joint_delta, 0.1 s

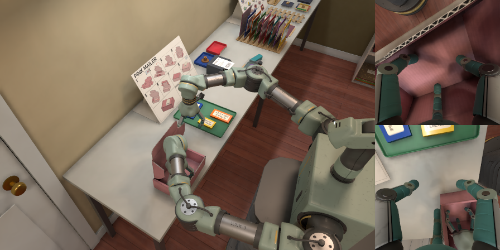R joints 96 32 -93 72 -122 111 51, 601 -232 132, 1 -1 -100, -67 74 -1, 85, tips 0 -50 147, 44 25 147, -44 25 147. L joints 79 5 -85 66 -135 108 110, 564 -12 17, 0 -1 -100, 11 99 -1, 85, tips 0 50 146, 45 -25 147, -43 -25 147. Torso joints 265. Base. Camera 270 568 1105, 26 -61 -75, -92 -39 0

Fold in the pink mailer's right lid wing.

R488526526602498503601501t500500500i500500500m499501500 L491495492491494494501499t500499500i495499501m499497501 B500500500
